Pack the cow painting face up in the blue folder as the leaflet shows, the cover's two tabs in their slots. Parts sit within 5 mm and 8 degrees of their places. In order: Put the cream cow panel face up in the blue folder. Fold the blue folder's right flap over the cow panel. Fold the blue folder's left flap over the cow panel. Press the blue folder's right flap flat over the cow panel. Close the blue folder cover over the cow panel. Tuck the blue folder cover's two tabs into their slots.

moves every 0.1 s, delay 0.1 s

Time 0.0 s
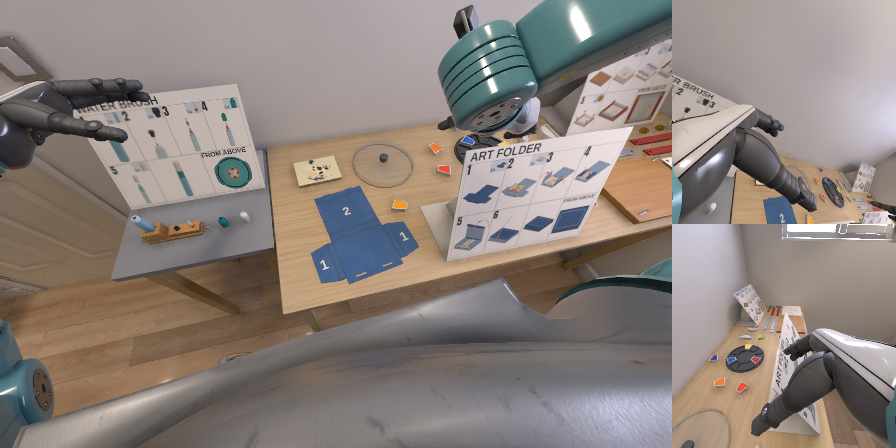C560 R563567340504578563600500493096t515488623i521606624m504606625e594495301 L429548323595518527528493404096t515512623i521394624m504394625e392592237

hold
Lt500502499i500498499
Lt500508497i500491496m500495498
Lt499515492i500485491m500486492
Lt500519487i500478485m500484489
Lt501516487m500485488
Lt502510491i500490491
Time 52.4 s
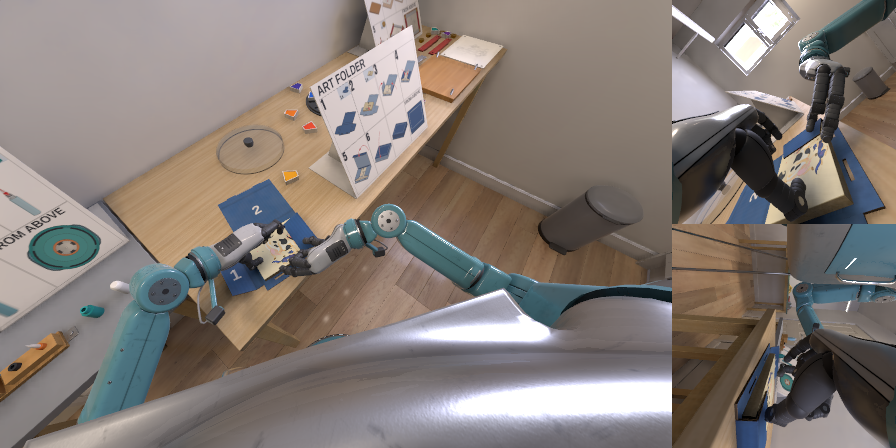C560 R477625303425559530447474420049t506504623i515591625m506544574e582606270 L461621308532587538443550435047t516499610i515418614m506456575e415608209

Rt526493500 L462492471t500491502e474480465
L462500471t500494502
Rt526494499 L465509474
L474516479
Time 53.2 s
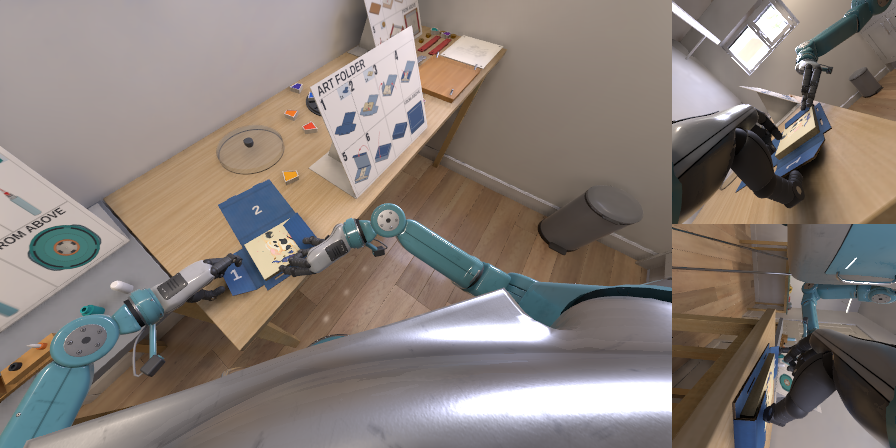C560 R477625303425559530447474419050t508503624i515591625m506544574e582606271 L441627291533587538443550435037t515489614i515418614m506456575e402596189

L509502506
L508495507
Rt528493499 L508488507
Rt529494499 L509484507
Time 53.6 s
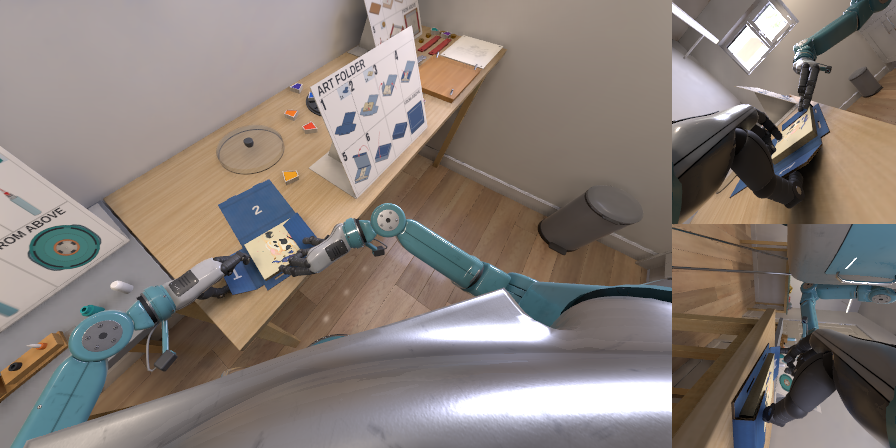C560 R477625303425559531447474419050t508503624i515591625m506544574e582606271 L445627293532587538443550435037t515489614i515418614m506456575e404598191

L510484508
Rt529494499 L512485511
Rt530494499 L514488512t500500499
L515490513
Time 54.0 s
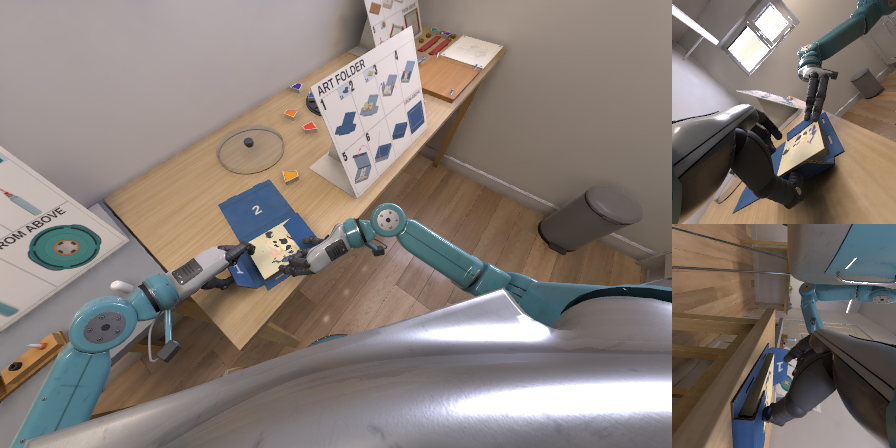C560 R477625303425559531447475419050t509503624i515591625m506544574e582606271 L449620297532587538443550435038t515490614i515418614m506456575e405600195

R501512501t531494498 L515495512
L514498512t500499500
Rt531493498 L513501511e513510511
Rt532493498 L512502511
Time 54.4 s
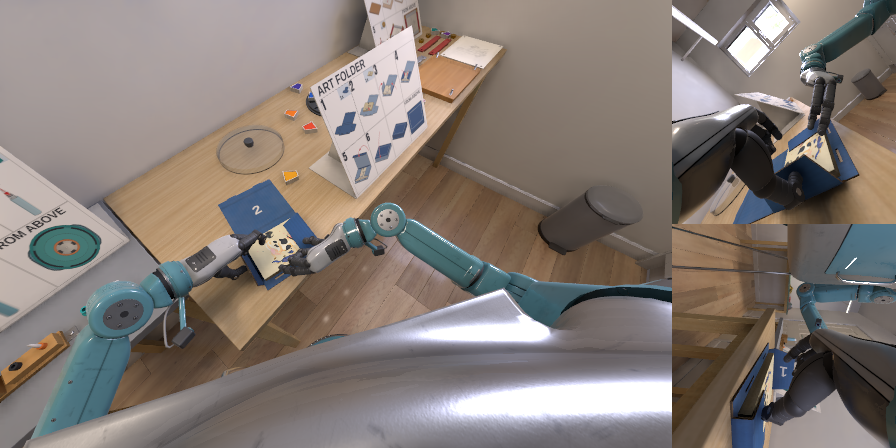C560 R477624303425559531447475419050t510503624i515591625m506544574e582606271 L455618301532587538442550435038t515490613i515418614m506456575e408603201

L512505510
L511506510t501499500
Rt531493497 L510507508
L507507507t501500501
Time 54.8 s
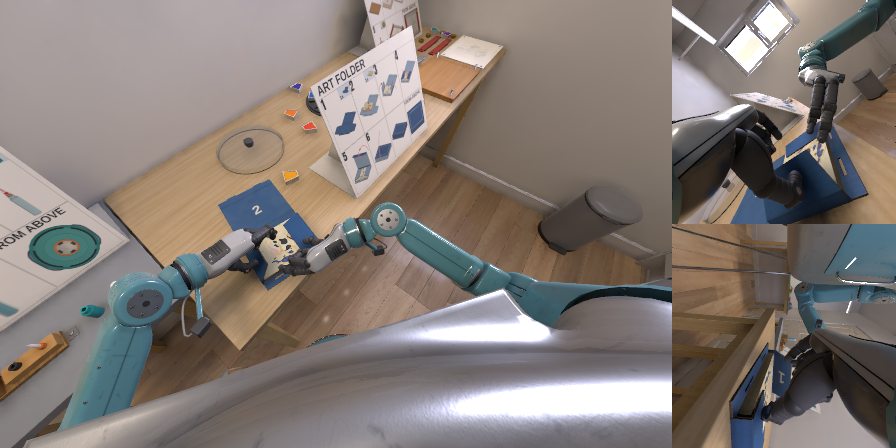C560 R477624303425559531447475419050t510503624i515591625m506544574e582606271 L460619304532587537442550435037t515489613i515418614m506456575e413606205

L506507506
L504507505
L503508503t500501501
L502508502
